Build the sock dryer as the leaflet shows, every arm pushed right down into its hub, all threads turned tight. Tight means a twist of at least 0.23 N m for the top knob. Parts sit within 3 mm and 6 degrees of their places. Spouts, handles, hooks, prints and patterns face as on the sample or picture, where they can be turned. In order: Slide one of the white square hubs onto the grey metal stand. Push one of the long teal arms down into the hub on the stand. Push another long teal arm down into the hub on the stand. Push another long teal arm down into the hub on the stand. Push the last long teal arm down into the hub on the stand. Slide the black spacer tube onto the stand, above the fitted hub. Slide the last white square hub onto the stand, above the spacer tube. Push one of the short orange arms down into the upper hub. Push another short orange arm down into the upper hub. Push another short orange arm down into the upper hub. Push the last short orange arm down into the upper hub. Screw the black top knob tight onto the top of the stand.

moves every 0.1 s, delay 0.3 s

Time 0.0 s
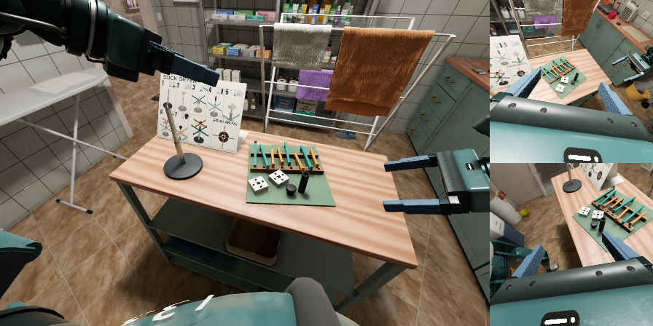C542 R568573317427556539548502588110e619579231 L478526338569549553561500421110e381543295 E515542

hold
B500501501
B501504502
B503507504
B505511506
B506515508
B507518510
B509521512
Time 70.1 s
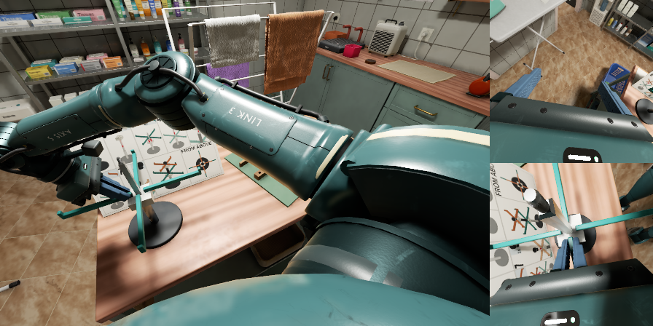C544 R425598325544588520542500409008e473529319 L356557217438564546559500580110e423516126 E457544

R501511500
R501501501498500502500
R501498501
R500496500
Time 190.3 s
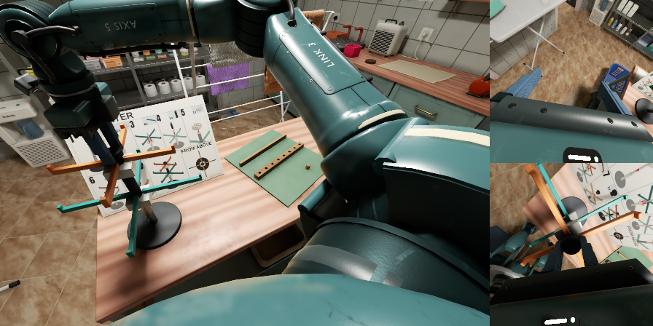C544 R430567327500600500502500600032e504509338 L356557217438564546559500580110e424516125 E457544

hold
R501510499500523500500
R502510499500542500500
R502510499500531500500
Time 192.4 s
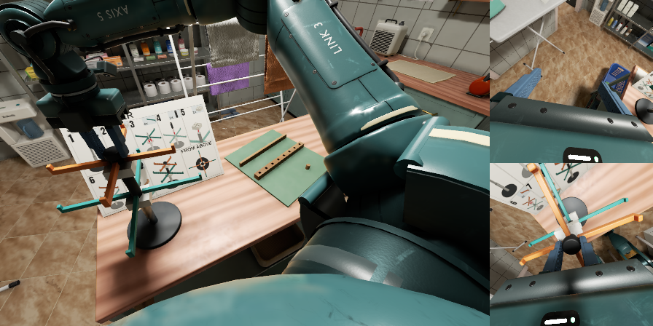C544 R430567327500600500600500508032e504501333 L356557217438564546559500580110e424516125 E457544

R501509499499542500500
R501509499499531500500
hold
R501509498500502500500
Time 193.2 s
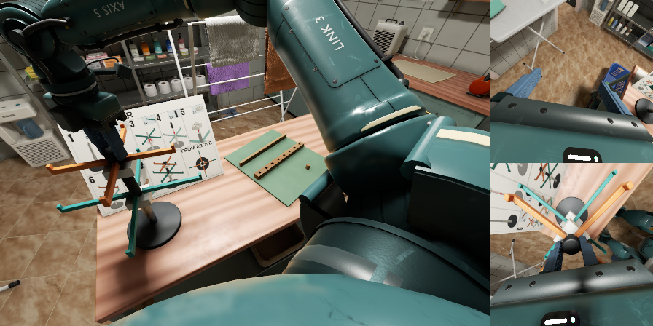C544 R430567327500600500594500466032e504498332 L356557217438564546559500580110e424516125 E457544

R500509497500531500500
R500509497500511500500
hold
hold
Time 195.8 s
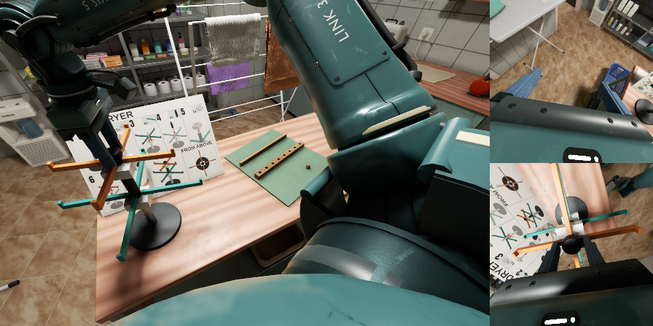C544 R431567326501600500521500402049e503492327 L356557217438564546559500580110e424516125 E457544

R502479499e505489494
R510471495
R518468491
R526471487
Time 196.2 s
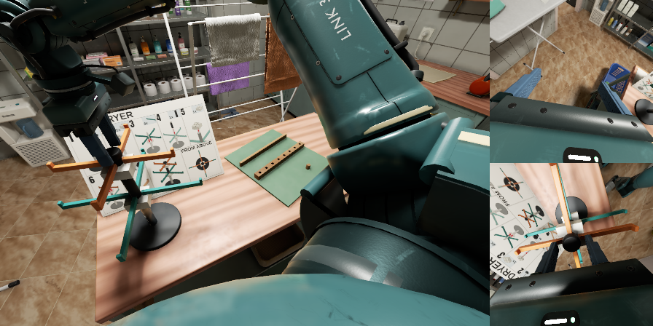C544 R431564325500600500521499402051e503492326 L356557217438564546559500580110e424516125 E457544

R530477485e530480493
R526484487e525482491
R518489491e517488492
R508495495e509494496
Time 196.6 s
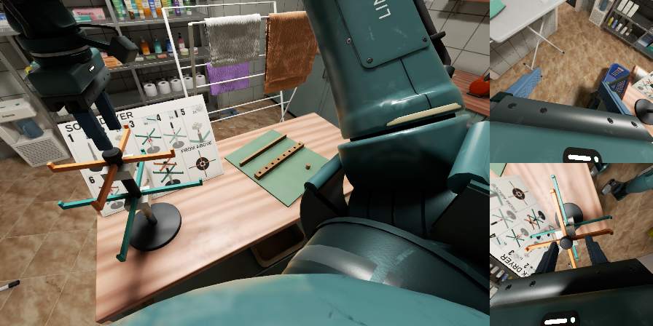C544 R440551321500600500521500402051e512484324 L356557217438564546559500580110e424516125 E457544

R502499499e502498499
hold
hold
hold
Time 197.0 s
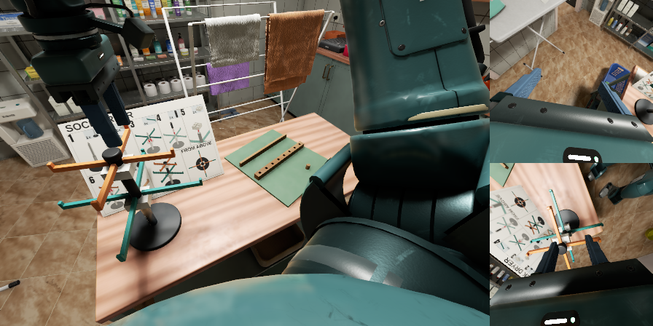C544 R446547318500600500521500402051e520479321 L356557217438564546559500580110e424516125 E457544

hold
hold
hold
hold
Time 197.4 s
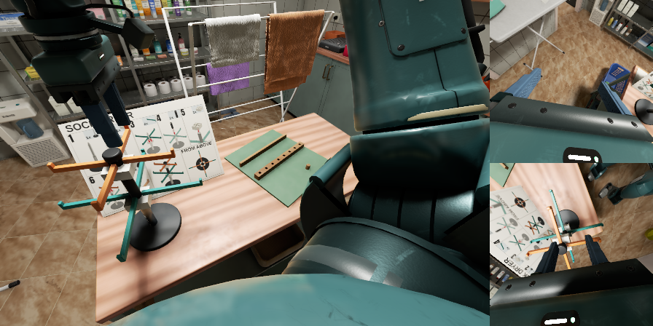C544 R446547318501600500521500402051e520479321 L356557217438564546559500580110e424516125 E457544

hold
hold
hold
hold
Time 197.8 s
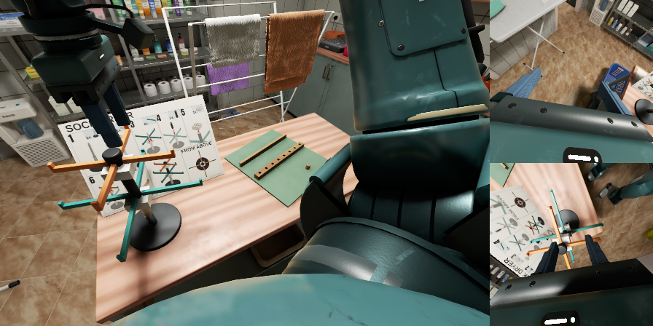C544 R446547318501600500521500402051e520479321 L356557217438564546559500580110e424516125 E457544

done
